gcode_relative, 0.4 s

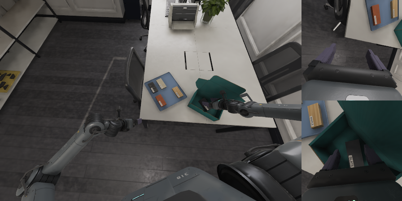R 327 -568 82, 54 5 -84, 7 -100 -1, 74. L 371 46 173, 19 -41 -89, -39 -87 31, 94. Base. Camera 213 -20 855, 35 -13 -93, -35 -94 0

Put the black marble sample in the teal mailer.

T1 G91 G1 X43.3 Y53.8 Z26.6 A4.7 B-0.2 C-13.8 S74.4
